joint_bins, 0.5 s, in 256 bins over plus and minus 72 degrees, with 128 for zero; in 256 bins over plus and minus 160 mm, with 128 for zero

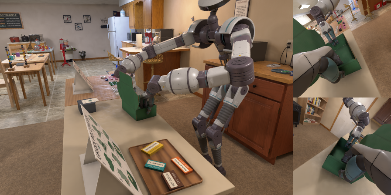R joints 88 42 -82 80 120 -58 -77, 721 -120 56, -2 17 -99, -12 98 17, 14, tips 22 45 151, 30 79 154, 5 80 154. L joints 89 48 -86 96 94 -46 -38, 689 117 53, 1 0 -100, -23 97 -1, 4, tips 21 -51 150, 29 -73 154, 6 -77 153. Torso joints 475. Base. Camera 1126 1207 586, -35 -87 -35, -93 38 -2

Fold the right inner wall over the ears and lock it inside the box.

118 128 139 121 144 123 111 1 128 132 126 127 125 127 129 127 128 128 128 128 128 128 128 128 0 128 128 128 128 128 128 128 128 128 128 128 128 128
